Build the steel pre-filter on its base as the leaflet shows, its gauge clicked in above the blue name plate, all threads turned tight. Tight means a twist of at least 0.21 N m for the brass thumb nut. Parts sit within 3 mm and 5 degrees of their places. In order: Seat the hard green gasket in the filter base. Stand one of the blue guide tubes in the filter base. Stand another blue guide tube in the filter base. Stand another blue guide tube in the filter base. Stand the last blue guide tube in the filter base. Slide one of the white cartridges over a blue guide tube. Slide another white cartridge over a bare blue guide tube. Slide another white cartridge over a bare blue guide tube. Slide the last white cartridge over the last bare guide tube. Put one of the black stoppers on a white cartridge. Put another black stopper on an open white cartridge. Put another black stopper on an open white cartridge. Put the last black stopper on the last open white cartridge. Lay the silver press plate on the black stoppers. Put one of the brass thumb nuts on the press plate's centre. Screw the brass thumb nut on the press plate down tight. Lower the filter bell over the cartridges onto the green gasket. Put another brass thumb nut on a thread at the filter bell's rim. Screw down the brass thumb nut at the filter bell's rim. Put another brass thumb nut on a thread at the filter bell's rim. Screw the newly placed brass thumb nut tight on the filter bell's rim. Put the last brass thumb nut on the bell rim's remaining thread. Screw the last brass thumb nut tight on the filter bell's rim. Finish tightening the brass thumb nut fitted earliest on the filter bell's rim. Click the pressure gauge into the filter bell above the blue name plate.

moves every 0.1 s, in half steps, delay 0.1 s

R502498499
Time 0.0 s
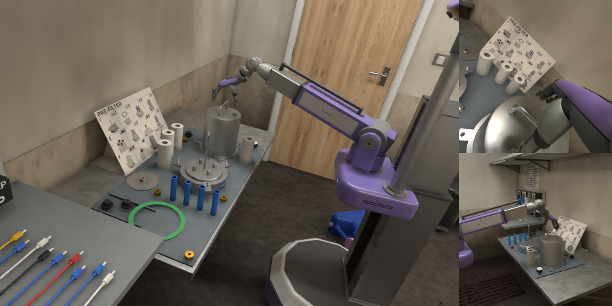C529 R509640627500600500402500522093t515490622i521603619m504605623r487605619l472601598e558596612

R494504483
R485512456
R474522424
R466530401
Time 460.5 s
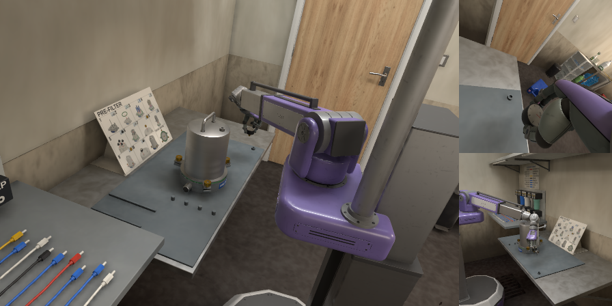C529 R545669618500600501584500553036t514520622i524570623m506571623r492529564l483531557e534614576

R453426398
R451424399496502502500
R452426401
R450426402
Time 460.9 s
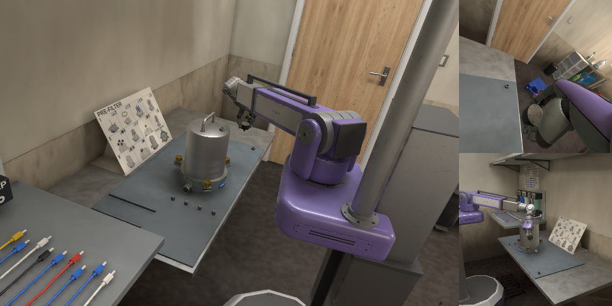C529 R536654598499600500585501553036t514520622i524570623m506571623r492529564l483531557e527601557

R450426400
R447426399
R447428399
R445432400498502501500
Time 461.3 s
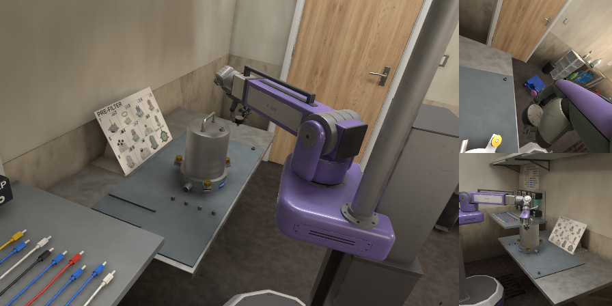C529 R526639579499600500585501553036t514520622i524570623m506571623r492529564l483531557e520589539

R442438399
R441444400
R446462411
R456482428
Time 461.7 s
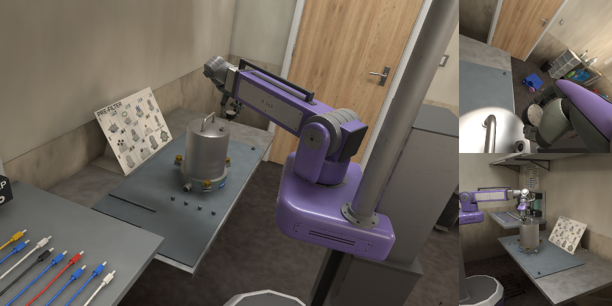C529 R514627559499600500585501552036t514520622i524570623m506571623r492529564l483531557e512579522

R471506456
R486522478
R496520491t504529490i497483496
R500510496498500501500
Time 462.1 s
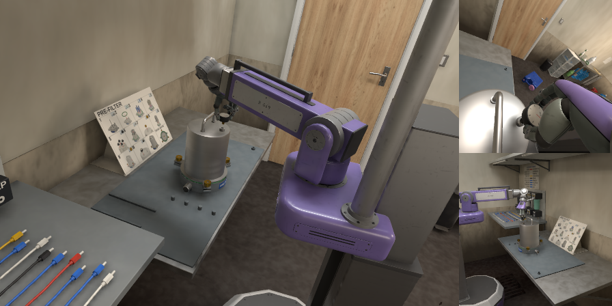C529 R509628552499600499585501552036t514520622i524570623m506571623r492529564l483531557e507579514

R501502497
hold
hold
R502500499
R503502501497500499500
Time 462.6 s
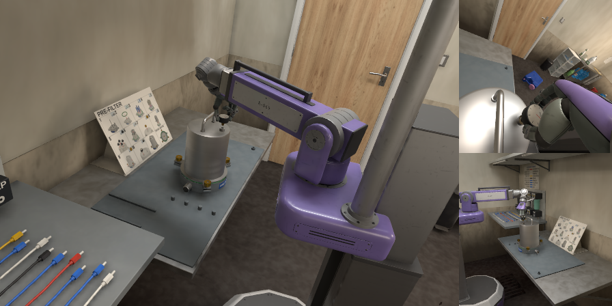C529 R509629552499600499585502552036t515520622i523570623m506571623r492529564l483531557e507579514

R501504502
R500508500
R501510497
R503512497
